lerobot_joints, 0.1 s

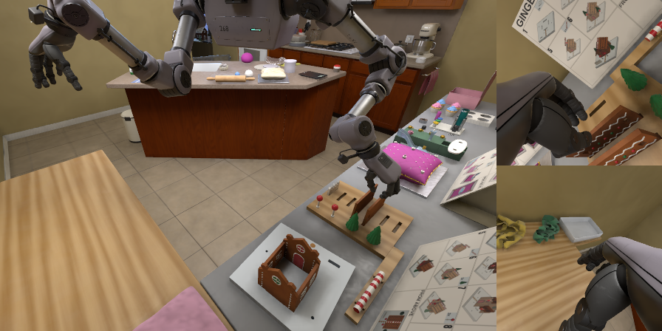R joints 43 -15 93 -54 -115 53, 550 -274 458, 9 2 -100, 24 -97 0, 96, tips 15 -12 123, 26 105 124, 5 106 125, -16 106 122, -40 102 103. L joints -47 42 115 -7 -81 96, 160 540 128, -26 9 -96, -33 -94 0, 16, tips 15 -31 124, 22 -62 125, 5 -62 125, -11 -40 66, -27 -38 59. Torso joints 681. Base. Camera 855 456 630, -71 -40 -57, -48 88 -1
{"right_j1.pos": 43.0, "right_j2.pos": -14.9, "right_j3.pos": 93.5, "right_j4.pos": -54.2, "right_j5.pos": -115.0, "right_j6.pos": 53.5, "right_grip.pos": 100, "right_thumb_x.pos": 15.0, "right_thumb_y.pos": -12.0, "right_thumb_z.pos": 123.1, "right_index_x.pos": 25.9, "right_index_y.pos": 105.4, "right_index_z.pos": 124.4, "right_middle_x.pos": 5.0, "right_middle_y.pos": 106.2, "right_middle_z.pos": 125.3, "right_ring_x.pos": -16.1, "right_ring_y.pos": 106.2, "right_ring_z.pos": 121.7, "right_little_x.pos": -39.7, "right_little_y.pos": 102.0, "right_little_z.pos": 103.2, "left_j1.pos": -47.0, "left_j2.pos": 42.4, "left_j3.pos": 114.8, "left_j4.pos": -7.0, "left_j5.pos": -80.8, "left_j6.pos": 96.2, "left_grip.pos": 17, "left_thumb_x.pos": 15.0, "left_thumb_y.pos": -31.3, "left_thumb_z.pos": 124.1, "left_index_x.pos": 21.8, "left_index_y.pos": -62.1, "left_index_z.pos": 125.0, "left_middle_x.pos": 5.0, "left_middle_y.pos": -62.3, "left_middle_z.pos": 124.9, "left_ring_x.pos": -11.3, "left_ring_y.pos": -40.1, "left_ring_z.pos": 66.0, "left_little_x.pos": -27.1, "left_little_y.pos": -38.1, "left_little_z.pos": 59.3, "t1.pos": 681.3, "forward.pos": 0.0, "left.pos": 0.0, "turn_left.pos": 0.0}

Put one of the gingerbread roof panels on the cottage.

{"right_j1.pos": 43.0, "right_j2.pos": -14.9, "right_j3.pos": 93.5, "right_j4.pos": -54.2, "right_j5.pos": -114.9, "right_j6.pos": 53.5, "right_grip.pos": 100, "right_thumb_x.pos": 15.0, "right_thumb_y.pos": -11.9, "right_thumb_z.pos": 123.1, "right_index_x.pos": 25.9, "right_index_y.pos": 105.4, "right_index_z.pos": 124.4, "right_middle_x.pos": 5.0, "right_middle_y.pos": 106.2, "right_middle_z.pos": 125.3, "right_ring_x.pos": -16.1, "right_ring_y.pos": 106.2, "right_ring_z.pos": 121.8, "right_little_x.pos": -39.7, "right_little_y.pos": 102.0, "right_little_z.pos": 103.2, "left_j1.pos": -49.5, "left_j2.pos": 43.3, "left_j3.pos": 112.1, "left_j4.pos": -7.2, "left_j5.pos": -76.4, "left_j6.pos": 98.6, "left_grip.pos": 17, "left_thumb_x.pos": 14.8, "left_thumb_y.pos": -30.9, "left_thumb_z.pos": 124.1, "left_index_x.pos": 21.4, "left_index_y.pos": -62.7, "left_index_z.pos": 124.8, "left_middle_x.pos": 5.0, "left_middle_y.pos": -62.9, "left_middle_z.pos": 124.9, "left_ring_x.pos": -11.5, "left_ring_y.pos": -40.6, "left_ring_z.pos": 65.8, "left_little_x.pos": -27.2, "left_little_y.pos": -38.1, "left_little_z.pos": 59.3, "t1.pos": 681.3, "forward.pos": 0.1, "left.pos": -0.1, "turn_left.pos": 0.0}
